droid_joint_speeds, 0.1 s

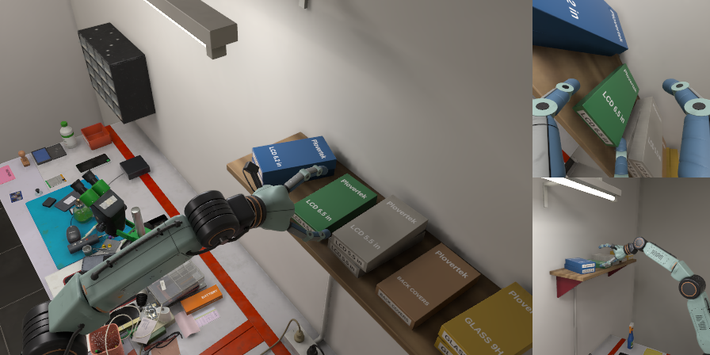R joints 30 12 49 22 50 40, 607 -255 1579, 89 -21 -41, 1 -88 47, 128, tips 0 -72 147, 62 36 147, -62 36 147. Torso joints 310. Camera 4 -614 2267, 59 46 -67, 61 -79 0

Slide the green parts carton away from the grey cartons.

[-0.06, -0.04, 0.06, -0.07, -0.04, 0.06, 0.10, 0.000, 0.000, 0.000, 0.000, 0.000, 0.000, 0.000, 0.000, 0.000, 0.000]
